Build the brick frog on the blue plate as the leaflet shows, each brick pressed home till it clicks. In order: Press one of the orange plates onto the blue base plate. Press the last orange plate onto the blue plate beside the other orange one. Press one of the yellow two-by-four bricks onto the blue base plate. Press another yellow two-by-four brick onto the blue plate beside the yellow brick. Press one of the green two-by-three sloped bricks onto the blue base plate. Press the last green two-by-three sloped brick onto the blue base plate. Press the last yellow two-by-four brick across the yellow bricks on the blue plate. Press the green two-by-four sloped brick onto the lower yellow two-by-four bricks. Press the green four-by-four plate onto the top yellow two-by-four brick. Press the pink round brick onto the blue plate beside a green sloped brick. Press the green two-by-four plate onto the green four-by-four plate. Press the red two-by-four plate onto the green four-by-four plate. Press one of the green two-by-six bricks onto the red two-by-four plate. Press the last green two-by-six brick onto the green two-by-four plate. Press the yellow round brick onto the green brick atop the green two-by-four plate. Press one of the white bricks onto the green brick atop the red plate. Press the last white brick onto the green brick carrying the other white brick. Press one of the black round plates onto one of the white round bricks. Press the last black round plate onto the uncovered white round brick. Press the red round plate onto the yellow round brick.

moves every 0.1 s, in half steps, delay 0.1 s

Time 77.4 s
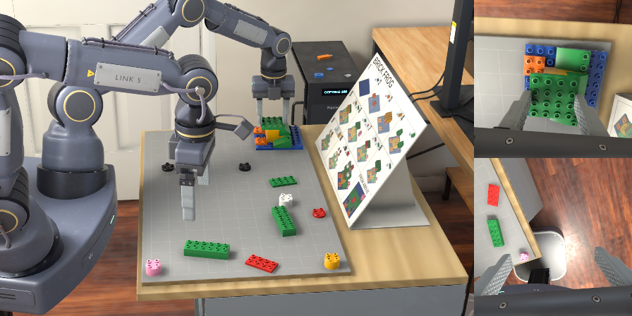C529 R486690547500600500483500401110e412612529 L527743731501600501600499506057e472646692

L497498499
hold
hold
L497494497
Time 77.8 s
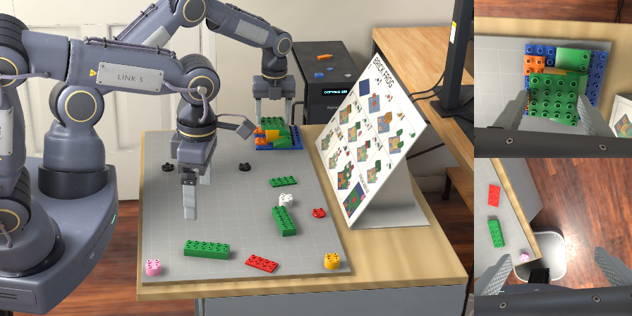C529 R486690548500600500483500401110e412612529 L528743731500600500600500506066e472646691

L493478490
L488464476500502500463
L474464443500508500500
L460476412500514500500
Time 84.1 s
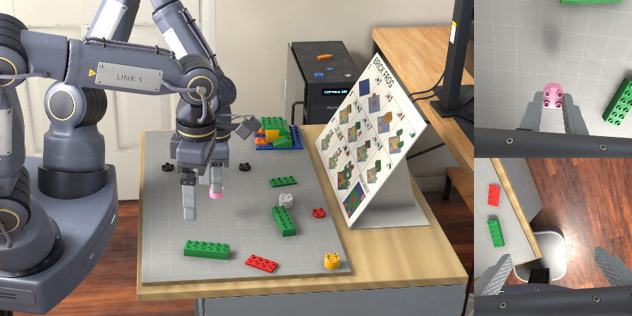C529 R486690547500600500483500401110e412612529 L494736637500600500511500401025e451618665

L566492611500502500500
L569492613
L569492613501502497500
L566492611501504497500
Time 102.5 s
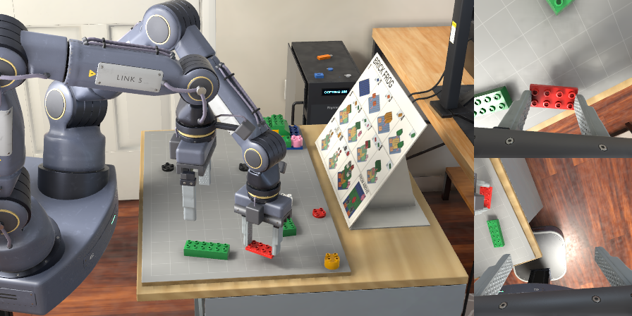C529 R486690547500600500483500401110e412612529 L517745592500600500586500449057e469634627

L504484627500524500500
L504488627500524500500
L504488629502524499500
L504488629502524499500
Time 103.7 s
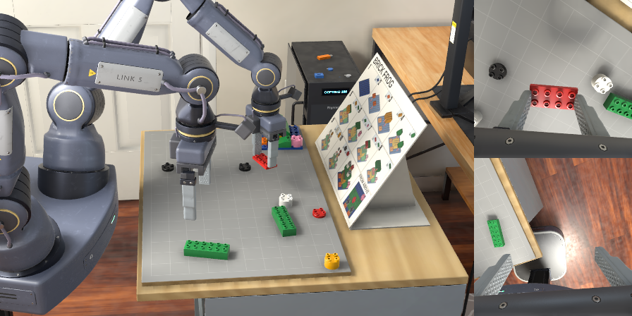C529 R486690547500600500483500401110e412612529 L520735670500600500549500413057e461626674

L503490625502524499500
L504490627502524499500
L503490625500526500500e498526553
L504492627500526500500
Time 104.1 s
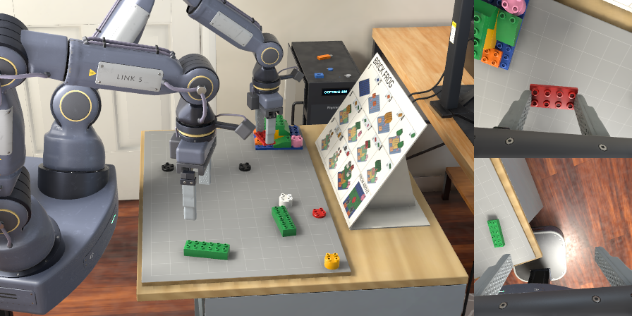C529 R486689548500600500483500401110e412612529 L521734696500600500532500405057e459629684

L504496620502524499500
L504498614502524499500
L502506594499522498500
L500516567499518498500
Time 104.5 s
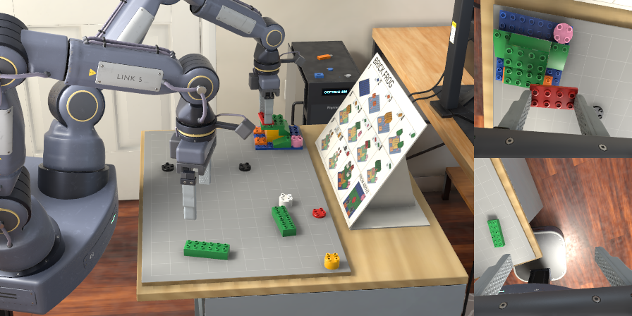C529 R486689548500600500483500401110e412612529 L522733722500600500515500401057e459636694

L499520538502514499500
L500512513
L500504500
hold
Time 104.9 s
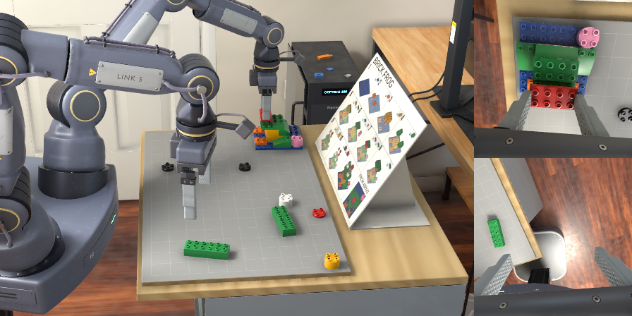C529 R486689548500600500483500401110e412612529 L523736732500600500505500400057e461641699

hold
L497498499
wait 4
L499496496
hold
hold
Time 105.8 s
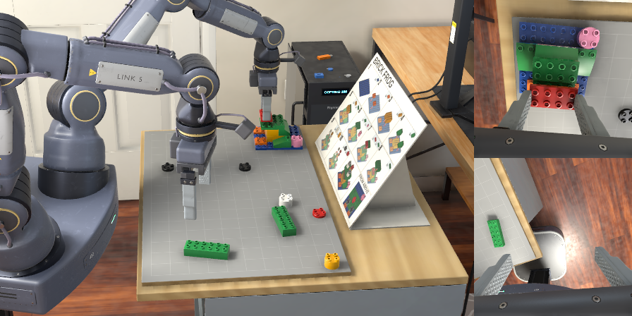C529 R486689548500600500483500401110e412612529 L523736731500600500505500400057e461641699

hold
L496504499
L496508501
L496512501
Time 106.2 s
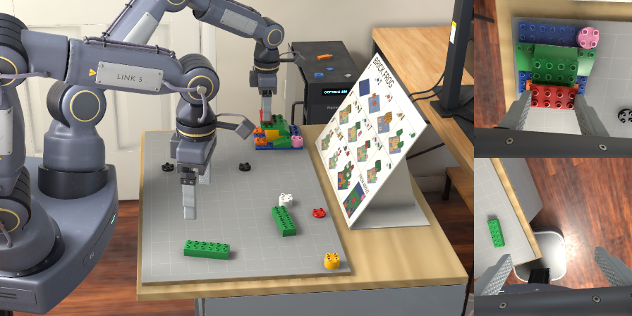C529 R486689548500600500483500401110e412612529 L522737731500600500505500400057e461641699

L497512499
L499510498
L502504499
L502502499
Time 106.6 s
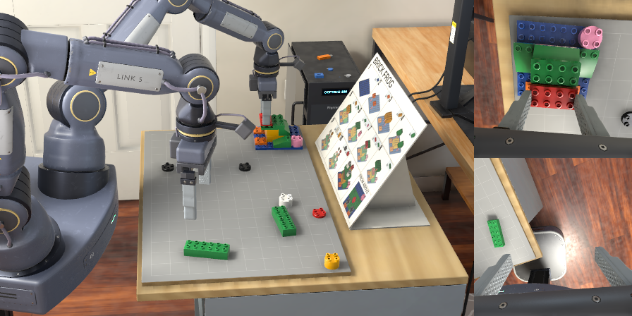C529 R486689548500600500483500401110e412612529 L523740731500600500505500400057e462642699

L499502498
L497508499
L497516499
L497522499
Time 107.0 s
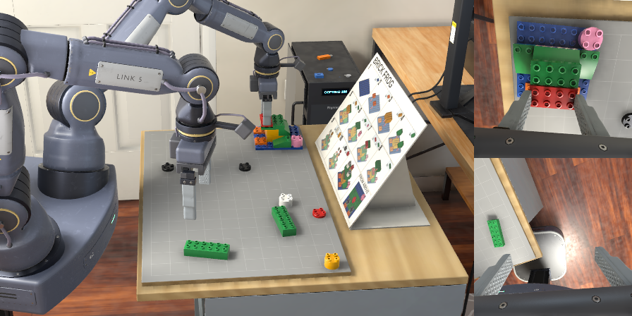C529 R486689548500600500483500401110e412612529 L523740731500600500505500400057e462643699

L497526499
L497528499
hold
hold
L496512499498500501510
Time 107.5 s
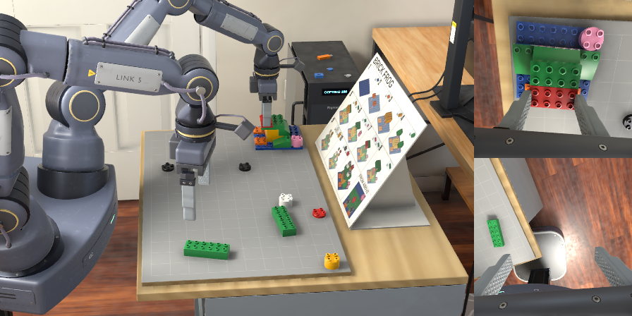C529 R486690547500600500483500401110e412612529 L523741731501600500505500400057e463643700

L496502499498500501509
L496500499
hold
hold
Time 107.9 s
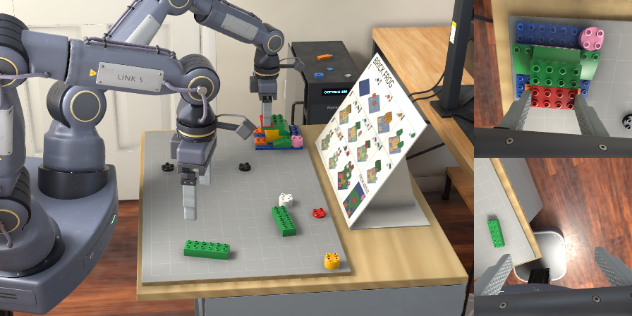C529 R486690548500600500483500401110e412612529 L523741732501600500505500400063e462643700

L497496497
L496478489
L492462473500500500463
L483462438
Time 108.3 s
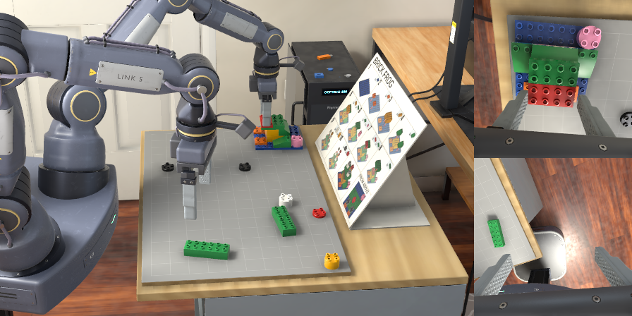C529 R486689548500600500483500401110e412612529 L522739730500600500505500400059e462642699

L473476406500502500500
L468488382500504500500
L465496375500506500500
L465500373500506500500
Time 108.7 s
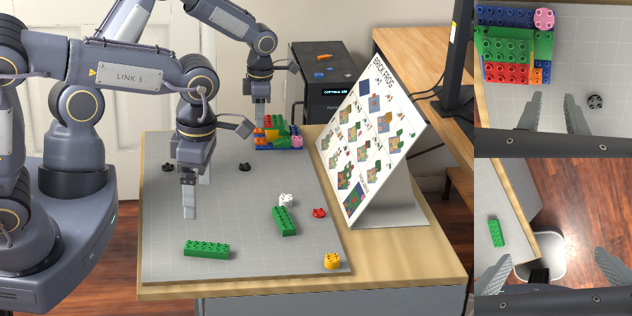C529 R486689548500600500483500401110e412612529 L517735711500600500503500400029e456632692

L462504371500506500500
L463506375500506500500
L465508373498506501500
L465508373498506501500
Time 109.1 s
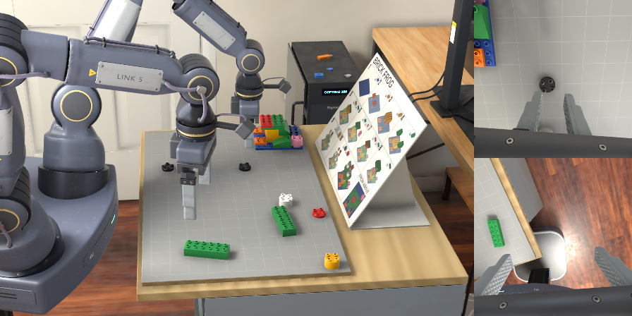C529 R486689548500600500483500401110e412612529 L510736685501600500499500400029e452624684

L465508373500506500500
L465508375500504500500
L464508371498506501500
L463508373498506501500
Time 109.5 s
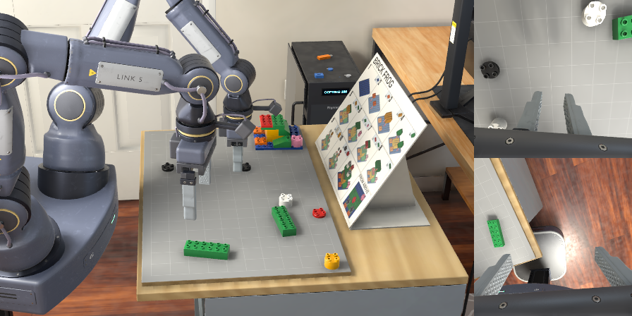C529 R486689547500600500483500401110e412612529 L503738658501600500495500400029e453621676

L463508373500506500500e523500451
L465510373500506500500
L465508375498506501500
L463508373498506501500
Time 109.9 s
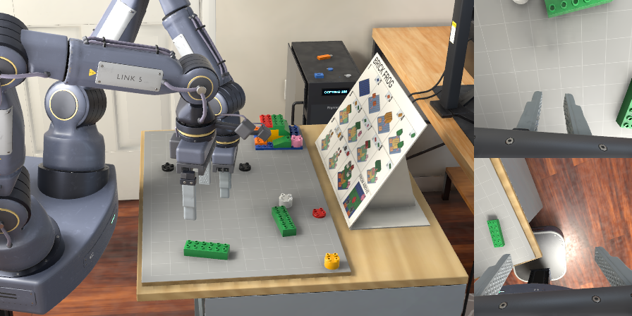C529 R486689547500600500483500401110e412612529 L496740632501600500491500400029e457621665

L463508373
L467510380500504500500
L471512394500506500500
L478520423498506501500
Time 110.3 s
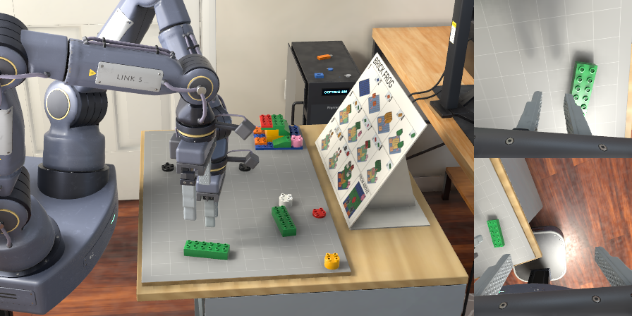C529 R486690547500600500483500401110e412612529 L489742607500600501487501401029e461622649

L485526450498504501500
L493520479
L498510494
hold
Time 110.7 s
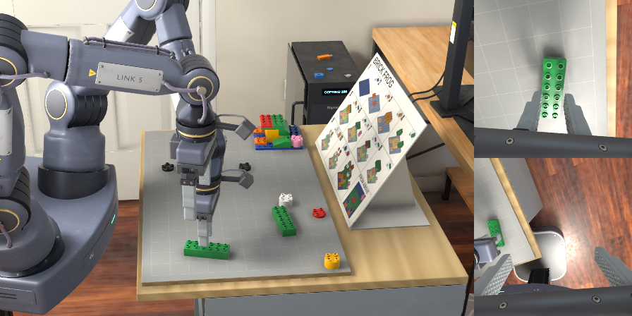C529 R486690547500600500483500401110e412612529 L487746597500600500485500401029e464625639

hold
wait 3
L499500503
hold
L499500503
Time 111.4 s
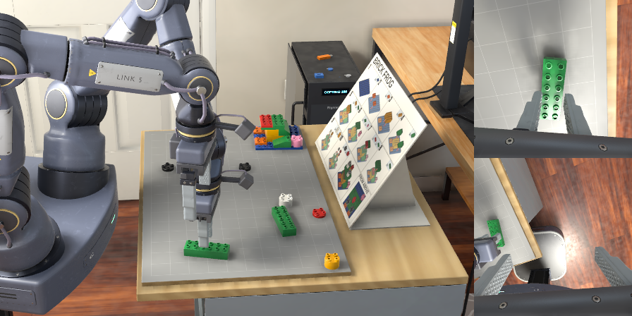C529 R486690547500600500483500401110e412612529 L487747598500600500485500401029e464626639

hold
hold
L501508502
L503516501
L503518501
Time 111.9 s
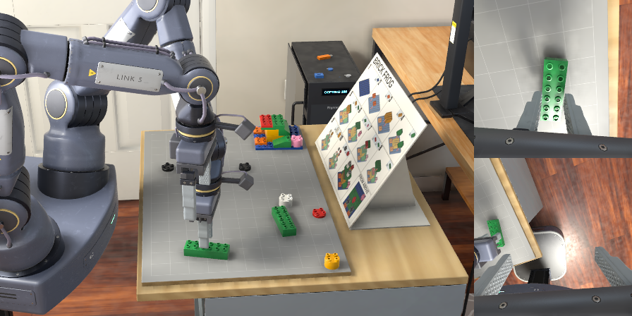C529 R486690547500600500483500401110e412612529 L487748598500600500485500401029e464626639

L500514500499500498471
L498508501
hold
hold
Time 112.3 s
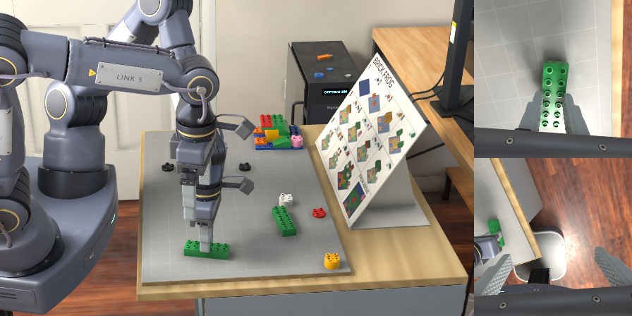C529 R486689547500600500483500401110e412612529 L487750598501600500485500401025e465627637

L498498501
L498478501
L500454506500498500500
L506440534500490500500
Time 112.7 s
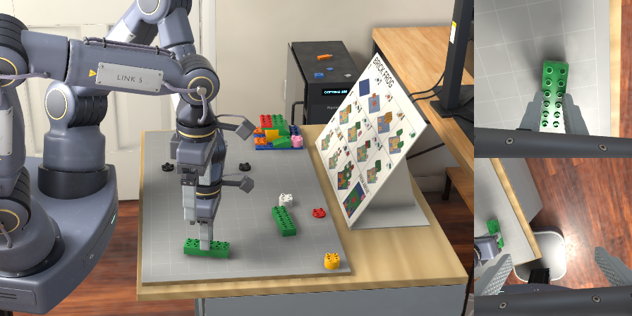C529 R486690547500600500483500401110e412612529 L488748598501600500485500401025e465627638

L514442567500478500500
L524458597501466502500
L528478611501460502500
L531488620500456500500
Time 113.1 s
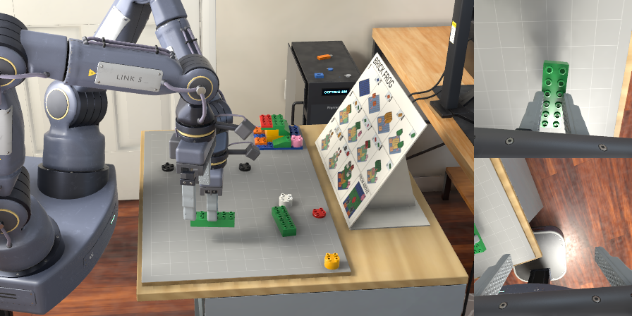C529 R486690547500600500483500401110e412612529 L491738612500600500503500400025e458620650

L529488621502456499500
L531486620502456499500
L531488620502456499500
L531488620500456500500
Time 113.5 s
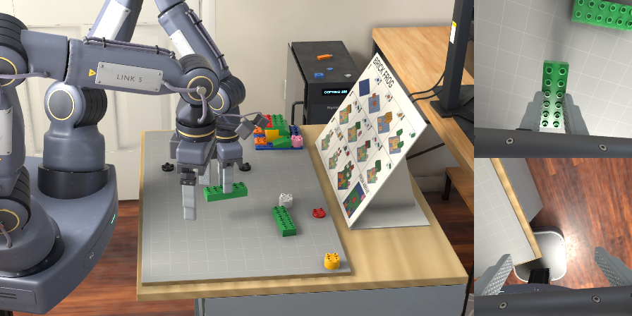C529 R486690547500600500483500401110e412612529 L498735637500600500534500406025e454618662

L530488618500456500500
L529488619502456499500
L529488619502456499500
L530488616500456500500
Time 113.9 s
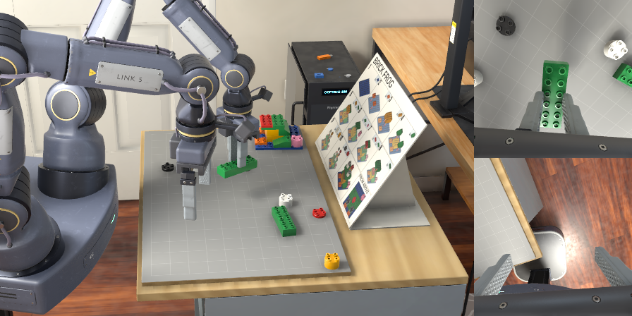C529 R486690547500600500483500401110e412612529 L504733662500600500561500421025e451618671

L531488620500456500500e506514534
L530488616502458499500
L531488620502456499500
L530490616502456499500
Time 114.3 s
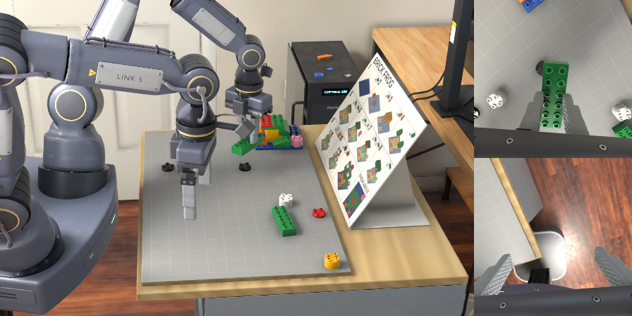C529 R486690548500600500483500401110e412612529 L511731687500600500583500444025e452621677

L529492621500456500500
L529494619500456500500
L529494614501458497500
L528496611502456499500
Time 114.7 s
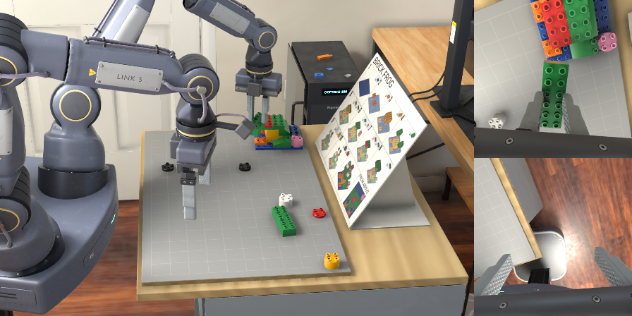C529 R486689548500600500483500401110e412612529 L517730711499600500596501473025e458627683

L525500601502458499500
L518512572502466499500
L510520547501474497500
L505516522499484498500
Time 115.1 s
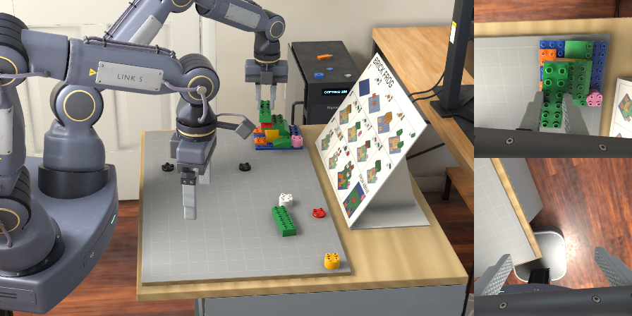C529 R486689548500600500483500401110e412612529 L522731730499600500600501500025e465636689

L502508506
hold
hold
hold
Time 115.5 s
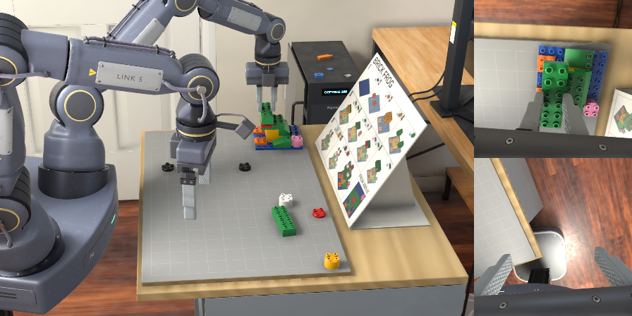C529 R486689548500600500483500401110e412612529 L523733732500600500600500505025e467639690

L497498499
hold
hold
L497498497
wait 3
L499500498
L499504496500502500500
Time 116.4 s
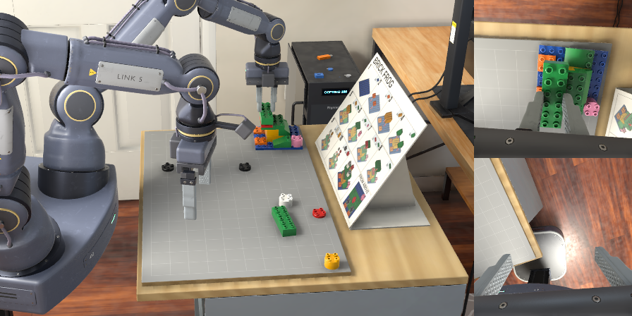C529 R486689548500600500483500401110e412612529 L523734732500600500600500505025e467639690

L499506496
L499506498
L498512501
L498516501
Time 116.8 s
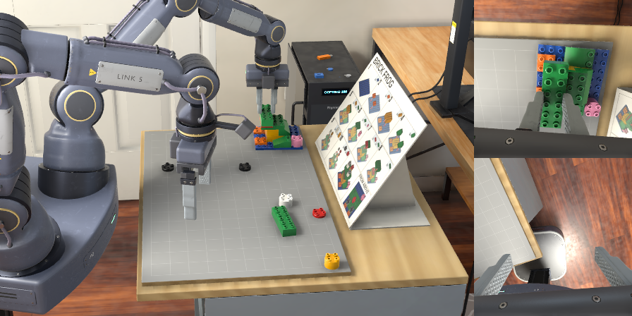C529 R486689548500600500483500401110e412612529 L523735731500600500600500504025e467639690

L497520499
L497526499
L497526499
hold
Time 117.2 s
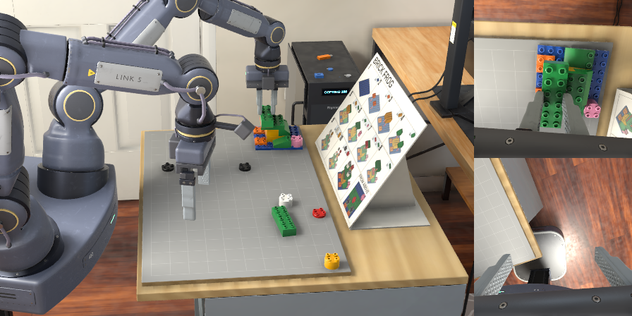C529 R486690547500600500483500401110e412612529 L523736731500600500600499504025e468640690

hold
L497510499501500502510
L497500499501500502509
L497498499
hold
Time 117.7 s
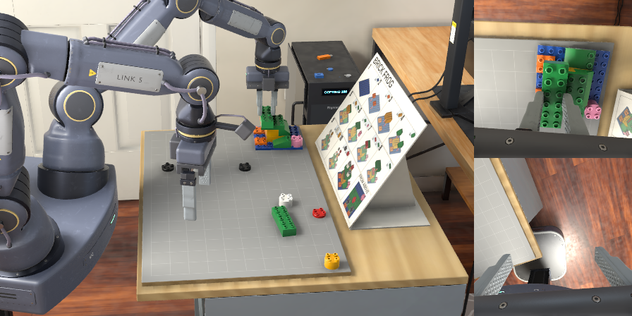C529 R486690547500600500483500401110e412612529 L523736731500600500600500504025e468640690

hold
L497494499
L499480490
L499464475500502500540
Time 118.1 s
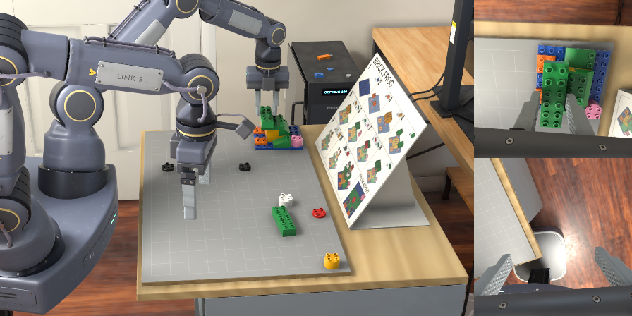C529 R486689548500600500483500401110e412612529 L523736731499600500600501504034e468640690

L502464441500512500540
L505476408500522500540
L508488384500534500540
L506494379500542500540
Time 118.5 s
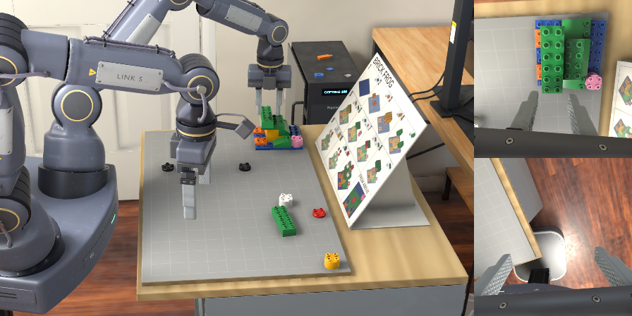C529 R486689548500600500483500401110e412612529 L524730717500600500600500494046e465634685

L507500374500548500540
L507504374500548500500
L508512376500546500500
L508518376500546500500
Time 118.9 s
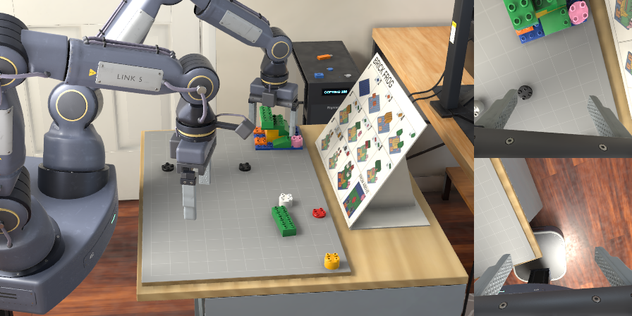C529 R486689548500600500483500401110e412612529 L526731691500600501592500461093e463628677

L506520377500546500500
L506520377500548500500
L506520377498546501500
L506522379498546501500e525514465
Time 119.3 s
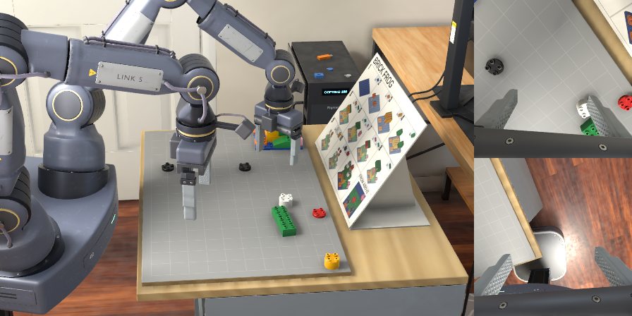C529 R486689547500600500483500401110e412612529 L528735666500600501574501432093e465628669

L508522378499546498500e528518462
L507520381499546498500
L507522381500548500500
L506524398500546500500
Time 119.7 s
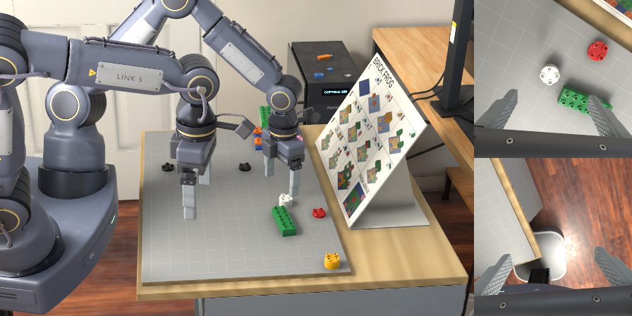C529 R486689547500600500483500401110e412612529 L530740641500600501547500412093e471631660

L503528424498538501500
L502528451497530499500
L500522479
L500512494500506500500
